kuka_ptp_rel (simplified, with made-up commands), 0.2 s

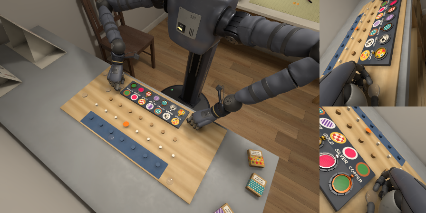R joints 64 57 -88 122 41 -53 48, 471 -158 827, 0 0 -100, 88 48 0, 14, tips 17 26 106, 18 65 108, 6 44 74, -10 40 66, -21 39 59. L joints -38 117 -9 128 -3 -6 85, 370 300 826, 0 -1 -100, -73 68 -1, 14, tips 17 -25 107, 18 -65 108, 6 -44 74, -10 -40 66, -21 -39 59. Torso joints 664. Base. Camera 785 421 1582, -41 -36 -84, -67 74 1

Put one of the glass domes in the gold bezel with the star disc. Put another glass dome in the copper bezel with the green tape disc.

R: GRIP(0.0)
R: SET_thumb({thumb_x -0.2, thumb_y 2.2, thumb_z -0.7})
R: SET_index({index_x 0.6, index_y -2.4, index_z -1.8})
R: SET_middle({middle_x 0.0, middle_y 0.2, middle_z -2.3})
R: SET_ring({ring_x 0.1, ring_y -0.2, ring_z -2.5})
R: SET_little({little_x 0.8, little_y -0.1, little_z -2.3})
L: GRIP(9.6)
L: SET_thumb({thumb_x 0.2, thumb_y -2.0, thumb_z -1.0})
L: SET_index({index_x 0.0, index_y 1.1, index_z -0.9})
L: SET_middle({middle_x 0.0, middle_y 0.0, middle_z -2.0})
L: SET_ring({ring_x 0.0, ring_y 0.0, ring_z -2.0})
L: SET_little({little_x 0.8, little_y 0.0, little_z -2.1})
